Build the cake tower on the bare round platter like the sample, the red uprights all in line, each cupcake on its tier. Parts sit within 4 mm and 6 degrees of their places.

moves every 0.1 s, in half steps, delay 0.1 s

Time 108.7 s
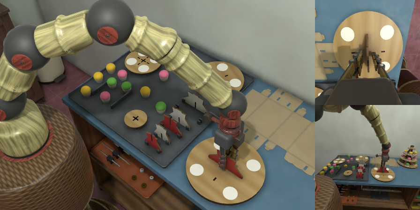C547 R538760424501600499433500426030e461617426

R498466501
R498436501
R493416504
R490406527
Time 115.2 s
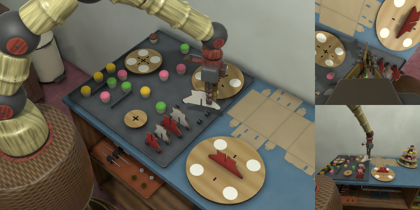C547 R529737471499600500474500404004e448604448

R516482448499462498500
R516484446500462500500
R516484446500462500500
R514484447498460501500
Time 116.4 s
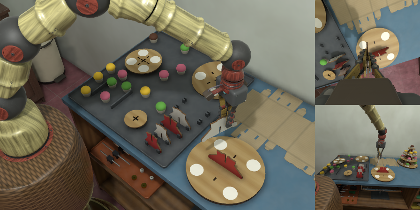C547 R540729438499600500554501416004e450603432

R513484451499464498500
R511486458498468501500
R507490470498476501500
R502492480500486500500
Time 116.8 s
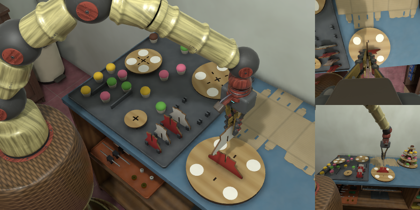C547 R543727430499600500572501430004e452604429

R499494492499494498500
hold
hold
hold
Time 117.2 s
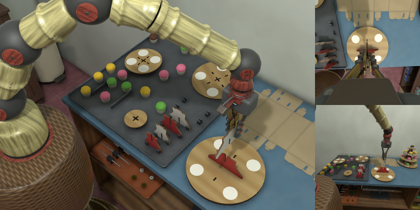C547 R543727429500600500574500432004e451604428

R497506499
R497520499
R496538499
R494548502500498500500
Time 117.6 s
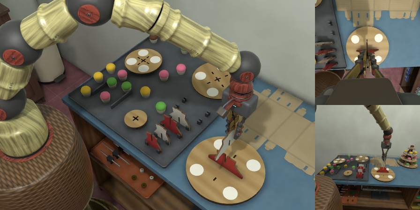C547 R543731428500600500573500432004e453606428

R494552502
R496548501
R497546499
R496546499
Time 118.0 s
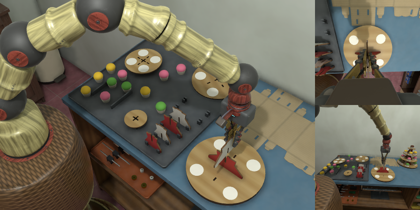C547 R543742429499600500574500433004e457611428

R496538499
R496528499
hold
R497500499
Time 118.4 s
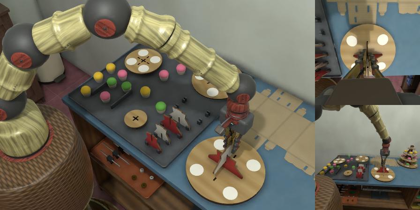C547 R542749429499600500574500433004e459614428

hold
hold
R498498501
R498500501
R498504501
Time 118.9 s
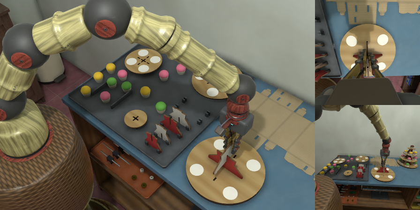C547 R543750429499600500574500433004e460615428

R496508501
R496510499
R496508499
R497504499
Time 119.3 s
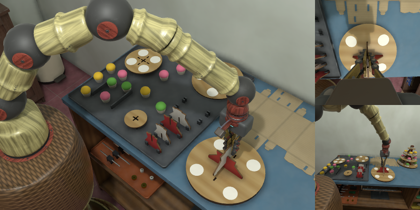C547 R543752429499600500574500433004e460616428

hold
hold
hold
R496506501
R497516499
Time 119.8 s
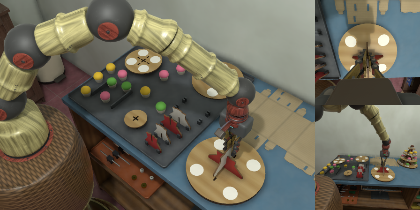C547 R543753429500600500574500433004e461616428

R497522499
R499520498
R498514501
R496508501
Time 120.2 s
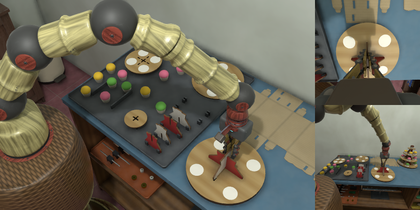C547 R543758428499600500574500433004e463619428

R496502501
R497502499
hold
R499498498
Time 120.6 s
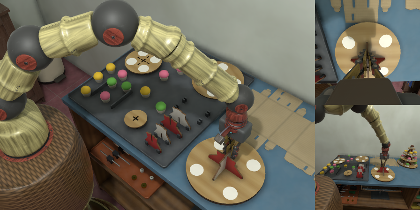C547 R543759428499600500574500433004e463620428

R501496497
hold
R499498498
R497500499
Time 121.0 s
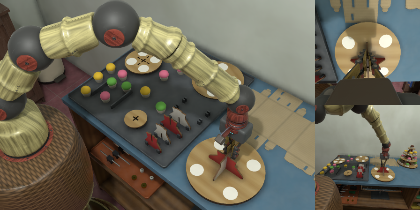C547 R543759428499600500574501433004e463621428

R496500501
R496500501
hold
hold
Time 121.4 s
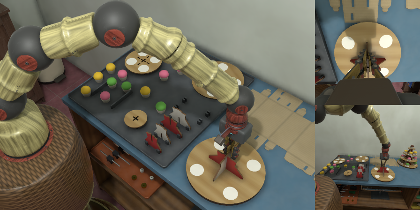C547 R543760428500600500574500433004e463621428

R496496501500500500514
hold
hold
hold
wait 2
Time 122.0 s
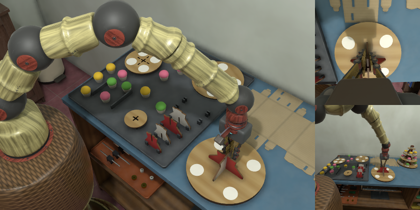C547 R543760428499600500574500433018e463621428

R497496499
hold
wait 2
R498484501
R496470501
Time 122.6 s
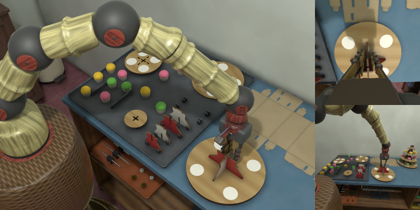C547 R543760428499600500574500433020e463620428

R496442501
R491424503500502500500
R480410517500506500500
R464414536500510500538
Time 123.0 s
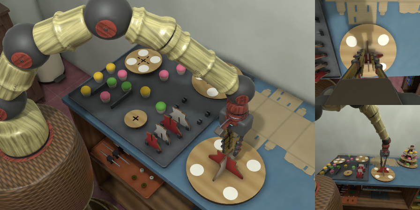C547 R541746430500600500573500431020e457612429

R448436558500514500500
R433464571500518500500
R426492580501522502500
R428500579501522502500
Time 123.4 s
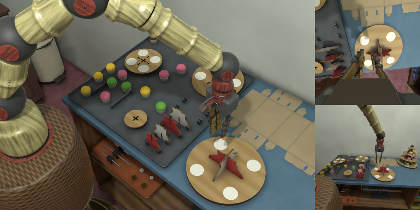C547 R529738443501600499564499423028e447602435

R425506578501522502500
R425506578502522499500
R424504581502522499500
R424504581503522501500
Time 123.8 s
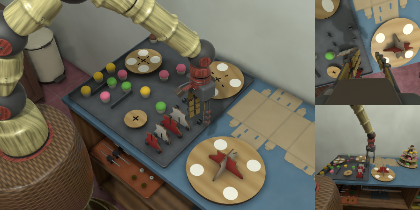C547 R514740460501600499551499414058e439597443

R426504580501522502500
R425506578501522502500
R426506580503522501500
R426506580503522501500
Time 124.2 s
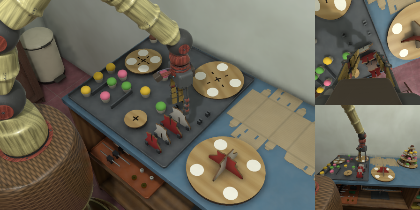C547 R499741476500600499536499407058e432594451

R426508580502522499500
R426512576502520499500
R442530560503516501500
R461548541501510502500
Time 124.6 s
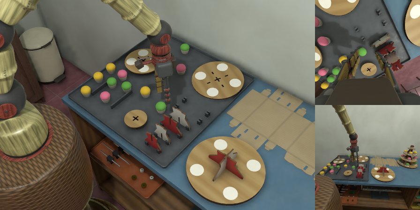C547 R485745492501600499523499403058e426594458

R482550521501506502500
R496534506
R499514498
hold
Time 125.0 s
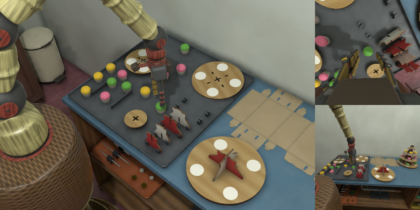C547 R483753494500600499520499402058e430598462

hold
hold
R497498499
hold
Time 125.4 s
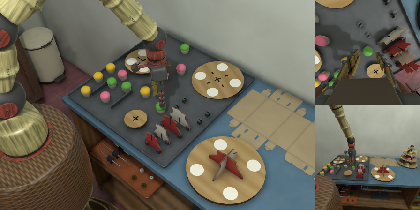C547 R482753494500600500520500402058e430598462

R499498498
R499498498
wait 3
R499506498
R499520498
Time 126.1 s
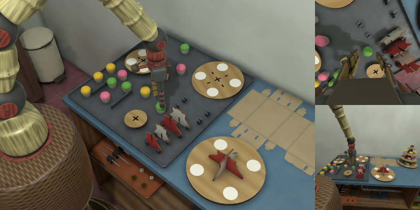C547 R482753494500600500520500402058e430599462

R499538498
R497548499
R497542499
R497528499
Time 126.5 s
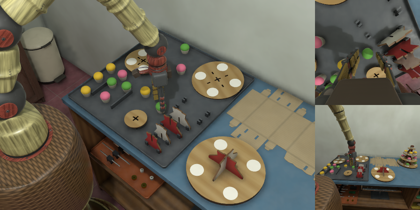C547 R483762494500600500520500402058e435604465

R497512497
hold
hold
R500496500502500499481
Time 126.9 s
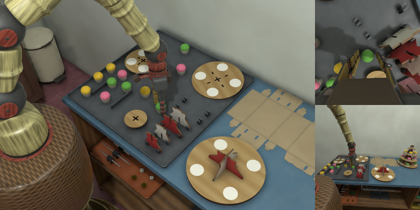C547 R482765494500600500520500402058e435605465

hold
hold
R497496499
hold
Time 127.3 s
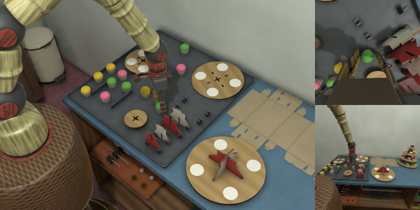C547 R483765494500600500520500402058e435605465

hold
hold
hold
hold
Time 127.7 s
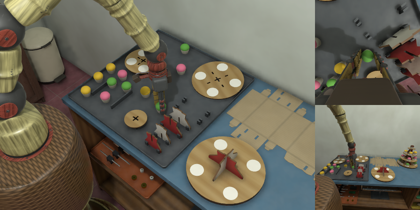C547 R482765494500600500520500402040e435605465

hold
hold
hold
R497486499
R497470499
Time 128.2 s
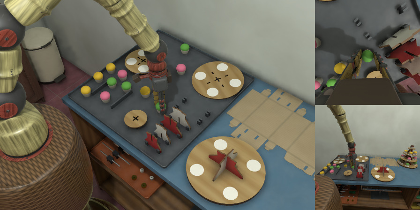C547 R482764494500600500520500402039e435605465

R499444498
R503422495
R513406487
R527406474
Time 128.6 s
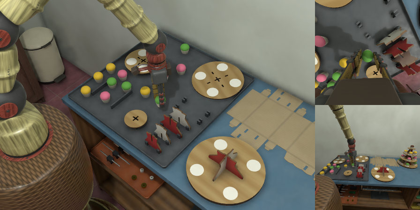C547 R483750493500600501520501402039e428596460

R548426456498502501500
R569452441
R579480429499504503500
R583494427
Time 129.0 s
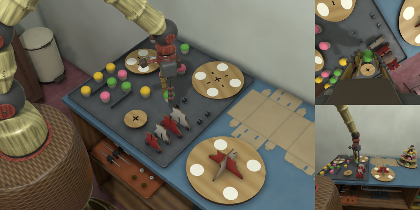C547 R496739482500600500519500402039e430593453

R581500426500504500500
R581500426
R579500427497502499500
R579502429497502497500
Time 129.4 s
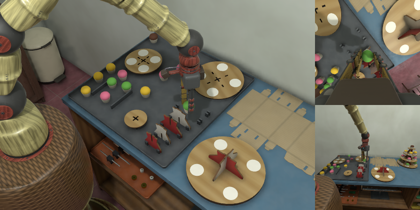C547 R514740467499600501517501401039e440598446

R579502429499504496500
R579506429499504498500
R574524433
R565546442499502498500
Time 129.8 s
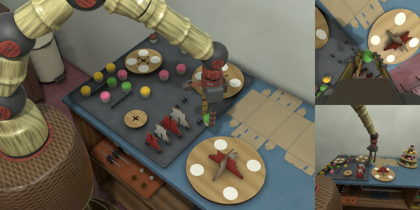C547 R530743453499600501515501401039e450606440

R542564462
R521570480
R503558495
R498536501
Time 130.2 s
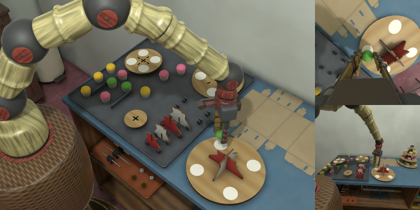C547 R537757447499600501514501401039e459616437

R496514501
hold
hold
Re515502506
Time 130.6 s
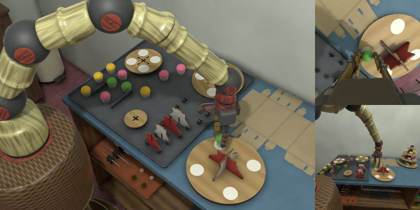C547 R537759447500600500514500401039e460617438

hold
hold
hold
R498498501
R497502499
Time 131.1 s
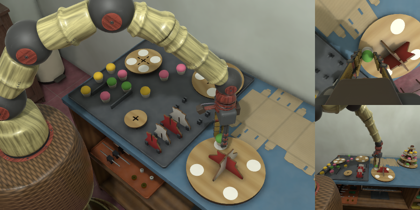C547 R537759447500600500514500401039e460617438

R497506499
R497508499
R496508501
R496506501500500500512
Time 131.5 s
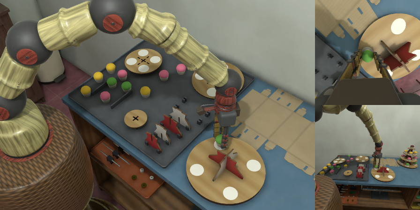C547 R537761447500600500514500401039e461618438

hold
hold
R497496499
hold
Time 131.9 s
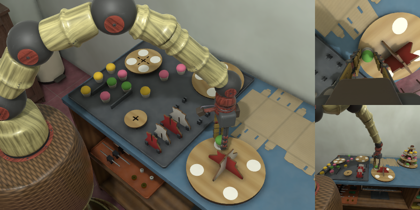C547 R537762447500600500514500401050e461619438

hold
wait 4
R498494501
hold
hold
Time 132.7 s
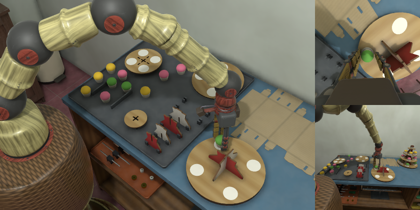C547 R537762447500600500514500401051e461619438

R496496501
hold
R496494501
R497484499
R497470499
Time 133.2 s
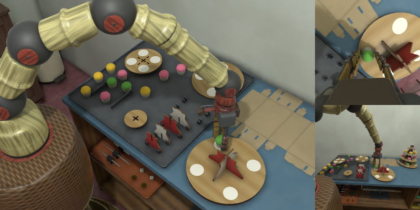C547 R537761447500600500514500401051e461618438

R494444502
R484424510500504500500
R465420529500508500500
R442436547500514500507
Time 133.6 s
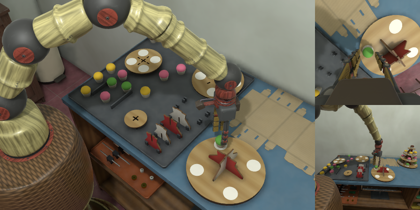C547 R535750449500600500512500401051e454609439

R423462564500518500500
R416484571501520502500
R413496574501520502500
R415498573501522502500
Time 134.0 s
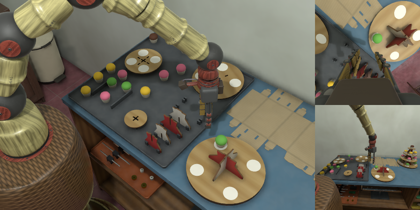C547 R520744462500600500500500400052e443601445

R415496573501522502500
R412496572501522502500
R415496573500520500500
R412496572500520500500
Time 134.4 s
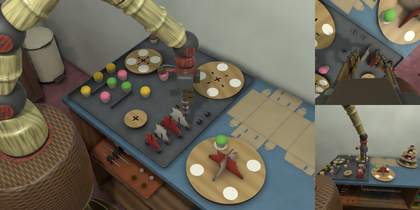C547 R503743477500600500484500401058e434596452

R415496573503520501500
R415496573503522501500
R415498573503522501500
R414498571501520502500e467490539
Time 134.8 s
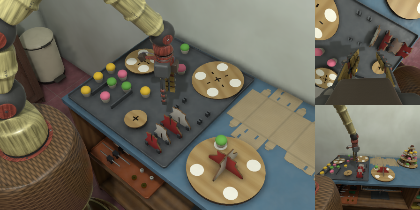C547 R485743492501600500469500405058e425593459

R414496571501520502500
R417494573503520501500
R414496571503522501500
R416498571501522502500
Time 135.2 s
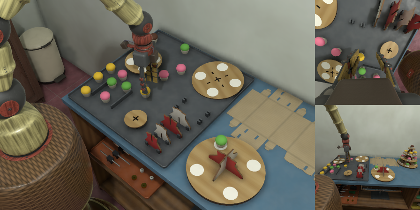C547 R467743507501600500455500411058e416590466

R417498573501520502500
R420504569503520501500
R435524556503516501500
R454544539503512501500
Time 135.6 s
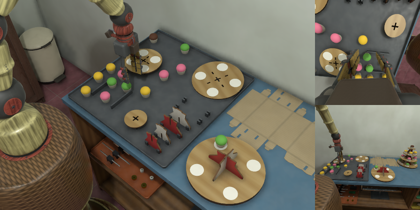C547 R450744521501600499442500418058e409591473

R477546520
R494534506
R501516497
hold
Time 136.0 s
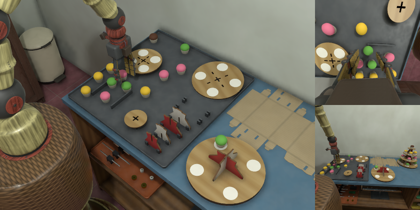C547 R446753526500600500439500420058e411595479

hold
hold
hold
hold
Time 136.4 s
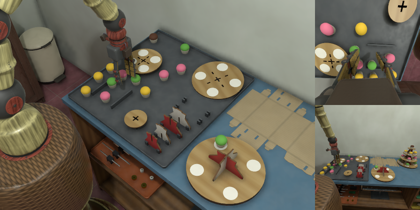C547 R446753525500600500440500420058e411595479

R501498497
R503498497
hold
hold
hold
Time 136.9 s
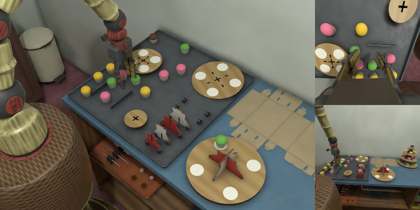C547 R446753525500600500439500420058e412596479

R501496497500504500500
R504496501500510500500
R508496506500520500500
R510498509500528500500
R513498513500536500500
